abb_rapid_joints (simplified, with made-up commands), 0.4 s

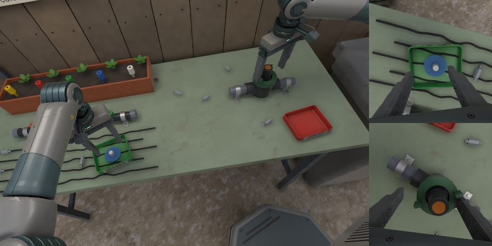R joints 82 40 -76 103 85 -100 61, 610 -216 112, 1 0 -100, 0 100 0, 106. L joints 86 52 -85 81 -93 92 -151, 675 419 88, 0 0 -100, 0 100 0, 70. Torso joints 662. Base. Camera 250 300 706, 49 -20 -85, -50 -86 -9
T_ROB_R: MoveAbsJ [82.2,40.3,-76.0,102.8,85.4,-99.7,61.3], v10, fine, tool0;
T_ROB_R: g_MoveTo 106.0;
T_ROB_L: MoveAbsJ [86.0,51.6,-84.6,81.1,-92.7,91.7,-150.7], v10, fine, tool0;
T_ROB_L: g_MoveTo 69.8;
Set_torso [662.1];
Set_base [0.0,0.0,0.0];

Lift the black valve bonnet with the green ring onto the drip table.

T_ROB_R: MoveAbsJ [82.7,41.0,-75.2,104.5,86.9,-100.9,62.5], v50, fine, tool0;
T_ROB_L: MoveAbsJ [86.0,51.5,-84.6,81.0,-92.7,91.6,-150.8], v10, fine, tool0;
Set_base [0.0,-0.1,0.0];
